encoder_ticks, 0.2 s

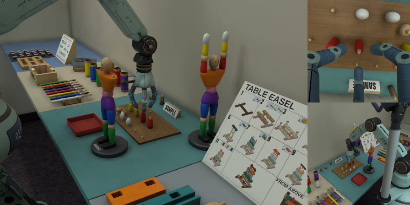R joints -16 47 88 -3 39 -65, 520 160 82, -1 -1 -100, 11 99 -1, 46, tips 0 -31 147, 27 15 147, -27 16 147. Torso joints 287. Base. Camera 318 -963 593, 20 90 -40, 98 -20 2
1861,2586,3049,2009,2488,1311,46,0,-31,147,27,15,147,-27,16,147,287,0,0,2048

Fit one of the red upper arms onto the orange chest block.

1862,2590,3048,2009,2484,1310,45,0,-29,147,25,14,147,-25,14,147,287,0,0,2048
